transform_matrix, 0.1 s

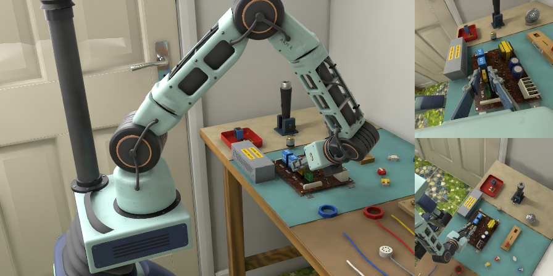R 461 77 48, -1 82 -57, 100 0 -1, 23. Base. Camera -121 -958 652, 27 87 -40, 94 -33 -6
matrix: 0.003 1.000 -0.007 0.461 0.574 0.004 0.819 0.077 0.819 -0.007 -0.574 0.048; gripper: 0.023
base: 0.000 0.000 0.000

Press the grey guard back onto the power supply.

matrix: 0.003 1.000 -0.008 0.461 0.575 0.004 0.818 0.077 0.818 -0.007 -0.575 0.061
